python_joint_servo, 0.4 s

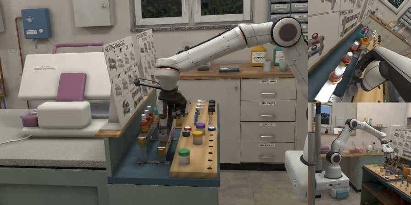R joints -11 23 88 -63 91 88, 662 -21 968, 8 3 -100, -2 -100 -3, 33, tips 20 40 177, 33 94 178, 9 94 178, -14 57 89, -30 55 81. Torso joints 441. Base. Camera 450 1349 1435, 17 -95 -25, -98 -17 -5
arm.servo_j([-0.184, 0.401, 1.538, -1.108, 1.582, 1.537])
arm.gripper.move(0.033)
arm.move_thumb(0.020, 0.040, 0.177)
arm.move_index(0.033, 0.094, 0.178)
arm.move_middle(0.009, 0.094, 0.178)
arm.move_ring(-0.014, 0.057, 0.089)
arm.move_little(-0.030, 0.055, 0.081)
torso.move(0.441)
base.move(0.000, 0.000, 0.000)

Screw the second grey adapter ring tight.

arm.servo_j([-0.183, 0.398, 1.541, -1.102, 1.574, 1.539])
arm.gripper.move(0.028)
arm.move_thumb(0.021, 0.043, 0.177)
arm.move_index(0.033, 0.091, 0.178)
arm.move_middle(0.009, 0.090, 0.178)
arm.move_ring(-0.014, 0.057, 0.094)
arm.move_little(-0.030, 0.056, 0.085)
